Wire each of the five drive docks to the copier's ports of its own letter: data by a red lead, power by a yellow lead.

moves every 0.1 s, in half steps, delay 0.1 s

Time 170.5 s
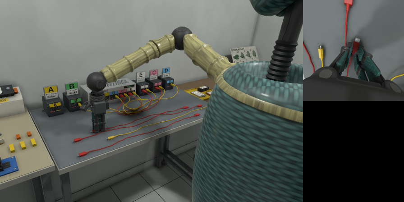C524 R440642484500600499451500587016e536542544

hold
hold
R499482502
R501462503502502501500
R503450511500512500500e521480503
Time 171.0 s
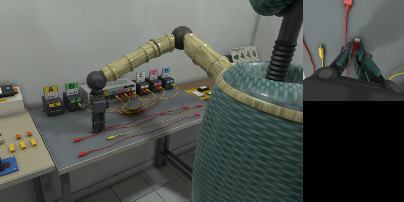C524 R440638485499600500451500587016e537540544

R505450524500522500500e528484507
R509462540500530500500e535488511
R512474551500536500500e537492512
R513484556501538498500e537496512
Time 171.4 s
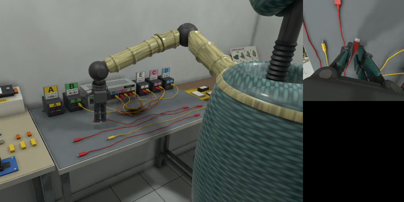C524 R442630492499600500471500596016e545537546

R512490558501538498500e537498512
R512492555500538500500e532504512
R513492556500538500500
R512494558500538500500
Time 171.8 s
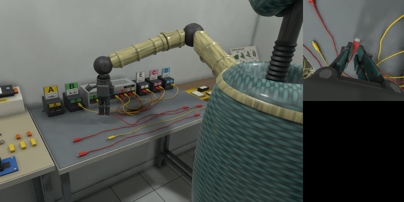C524 R445628505499600499499501600016e552537549

R512496558503538499500
R513494556503538499500e532502509
R513494556502538501500e533506510
R512494558500540500500e532504509
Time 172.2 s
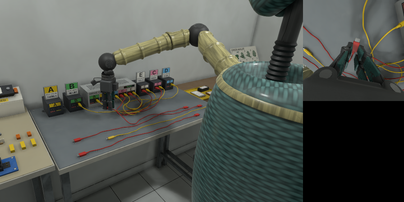C524 R448627518499600500528500596016e560538551

R513494556500538500500e524506507
R513494556501538498500e526502506
R513494556501538498500e526502506
R512494555502538501500e522506506
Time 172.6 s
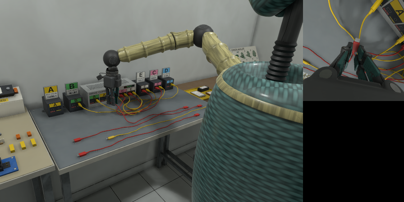C524 R450626531500600500555500584016e565539552

R511496557502538501500
R511496557500538500500
R508496558500536500500
R502500557501526498500
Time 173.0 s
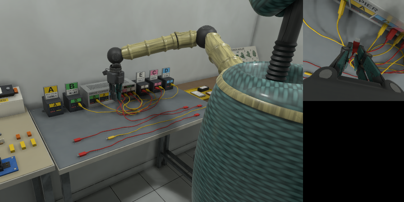C524 R452625544499600500576501565016e570539553

R493506556503514499500e495508501
R483518545e486512501
R480530534e477514500
R484530519e479512500
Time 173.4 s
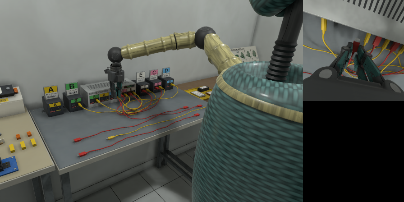C524 R450629554500600500580500560016e566542553

R491526507
R497514501
hold
hold
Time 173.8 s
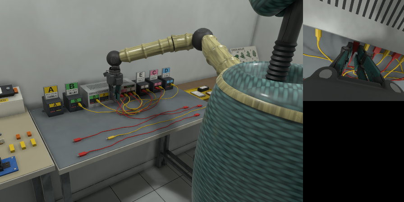C524 R449633555500600501580500560016e565543553

hold
R497498501
R496496502
R495496504
R494498506
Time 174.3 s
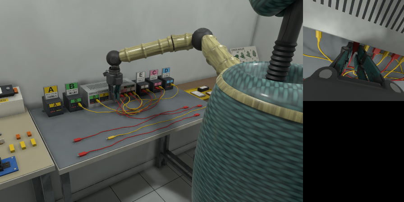C524 R448632556500600501580500560016e564543553

R494500506
R493498508
R492498509
R491500511
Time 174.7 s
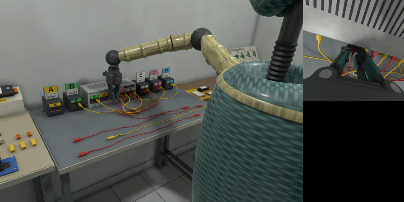C524 R447632557501600500580500560016e563543553

R490500513
R488500516
R488500516
R488500516
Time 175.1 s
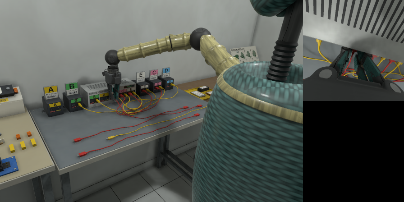C524 R446632558501600499580500560016e561543552

R500500500502500501500
hold
hold
hold
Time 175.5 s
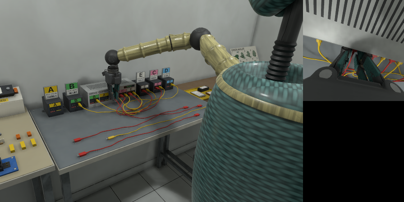C524 R446632558501600500580500560016e562543553

hold
hold
R499500502501500503510
R499500502501500503505
hold
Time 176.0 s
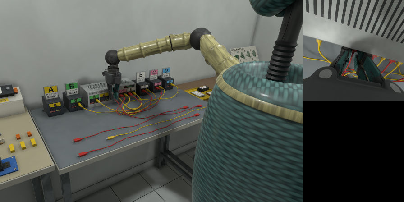C524 R446632558499600500580500560023e562543553

hold
R500488496
R501470494
R512460495
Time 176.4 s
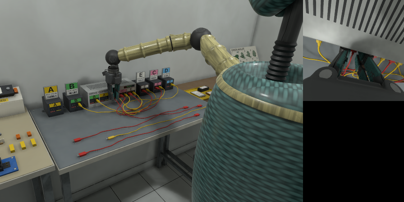C524 R446631558499600500580501560021e563541552

R529462498
R554472504500504500523e557500510
R578484506501512498500e582508514
R592494505500522500500e593520515
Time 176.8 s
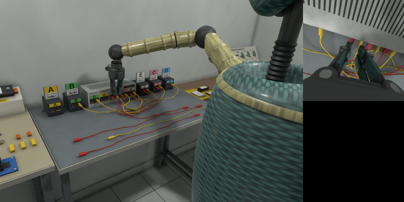C524 R455624558499600500581500558037e575541554

R594496506500530500500
R594496506500536500500
R592498505499538497500
R592502505499538497500
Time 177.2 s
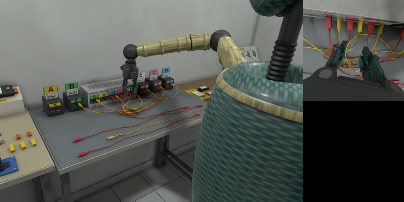C524 R475623560499600501593501538044e597546556

R591504507498538499500e595552500
R593504508500540500500e597564497
R594506506501540498500e593566492
R592506505499538497500
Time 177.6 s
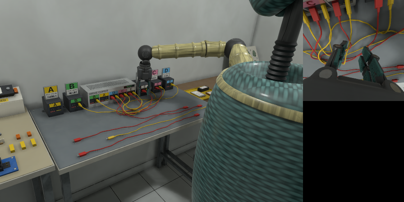C524 R495624562499600501600501509044e618559555

R590506504499538497500
R592506505501538498500
R591506507501538498500
R593508508501540498500
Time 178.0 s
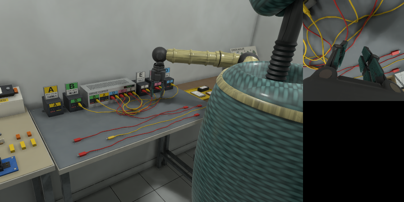C524 R515626563499600501598501481044e637578550

R591508507499540497500
R591506507498538499500
R592506505501538498500
R594506506501538498500
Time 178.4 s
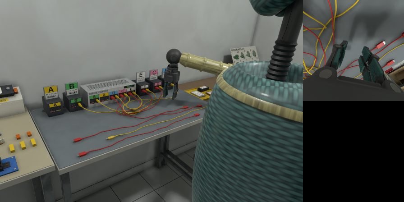C524 R535628565499600501588501453044e653599540

R592506505499538497500
R592506505499540497500
R591506507502540497500
R589506506501538498500
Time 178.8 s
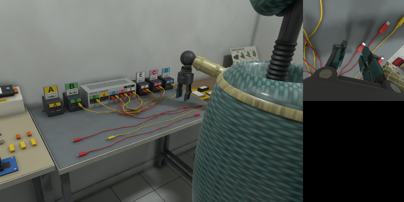C524 R555629567499600501571501430044e664613528

R586506504499536497500e555514449
R572504503499526497500e557480459
R554502504501514498500e549468468
R531500502501506498500e529474482
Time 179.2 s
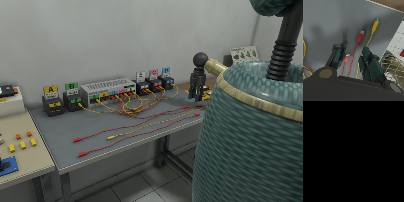C524 R572631568500600501554501416044e676613519

Re513486494
hold
hold
hold
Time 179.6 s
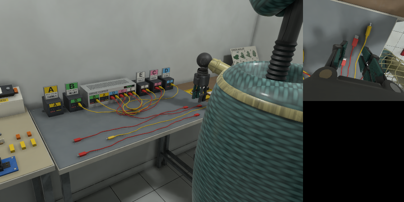C524 R575631568501600501552501415044e677611518

hold
hold
R501502503
hold
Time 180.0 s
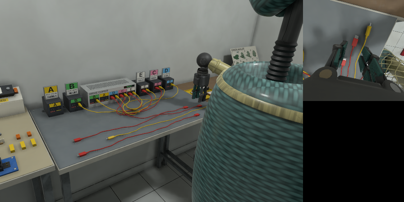C524 R575631568501600501552500415044e677611518

hold
hold
R501516498500502500482e513486494
R501534498500506500500e518470492
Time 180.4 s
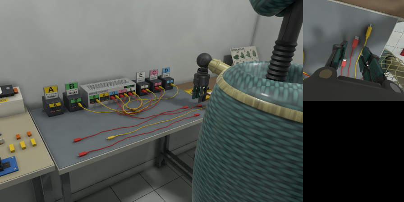C524 R575631569501600501552500415044e678610518

R501542498e520462493
R498542499e516464496
R499534497e512478495
R501522498
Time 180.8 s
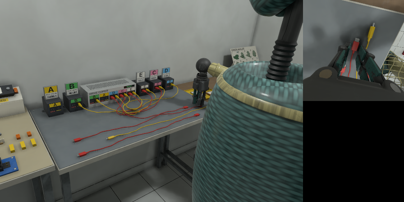C524 R575641569501600501550500414026e682603517

R501510498
hold
R498502499500500500474
hold
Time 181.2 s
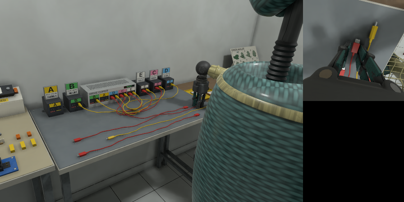C524 R575643569501600501550501413026e682603516

hold
hold
hold
hold
R500484500
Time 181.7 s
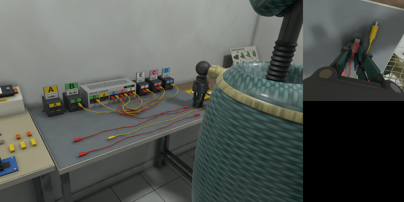C524 R575643569501600501550500413016e682603516

R500464500
R498452503500492500500e497480510
R493452508500484500500e495462516
R484460516500474500500e486462524
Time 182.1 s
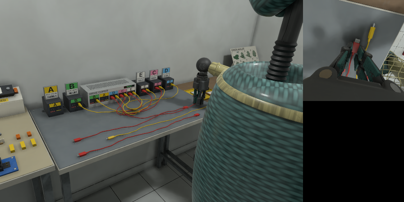C524 R575635570500600501554500416016e681599518

R479468525500466500500e480478526
R477478531500462500500
R476484532500462500500
R475490534500464500500
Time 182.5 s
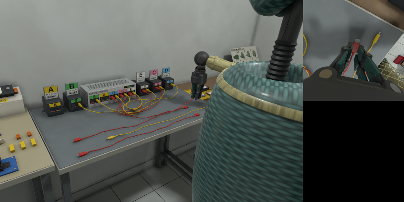C524 R571630576500600500573500432016e676594524

R474492536502464501500
R474494536502462501500
R475494534500462500500
R474494533501462498500
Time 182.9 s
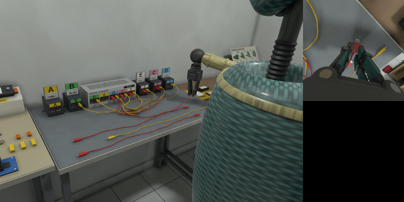C524 R566628584500600500589500455016e670590530

R474494533503462499500
R474492533502462501500
R475492531502462501500
R473492530502462501500
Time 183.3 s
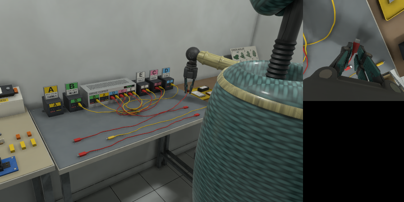C524 R560627592500600500598500483016e664587535

R473494530502464501500
R473494530501464498500
R473492530501462498500
R473492530502462501500
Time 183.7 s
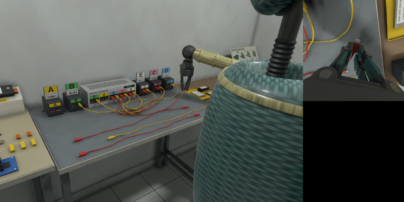C524 R555627601500600500599500511016e657584540

R473494530502462501500
R473496530500462500500
R472496532500462500500
R474496533502462501500
